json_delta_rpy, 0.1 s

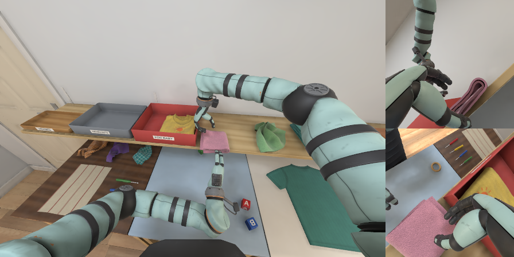R 514 -69 424, -6 -57 -82, 5 82 -57, 30, tips 13 18 104, 18 61 105, 4 61 105. L 397 -102 346, 92 -11 -38, -38 4 -93, 64, tips 12 -1 105, 18 -78 105, 3 -77 105. Base. Head 0 40. Camera 83 0 793, 76 0 -65, 0 -100 0

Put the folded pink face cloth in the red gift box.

{"right": {"position": {"x": 0.2, "y": 0.5, "z": 2.3}, "rotation": {"roll": 0.9, "pitch": -0.2, "yaw": -0.2}}}
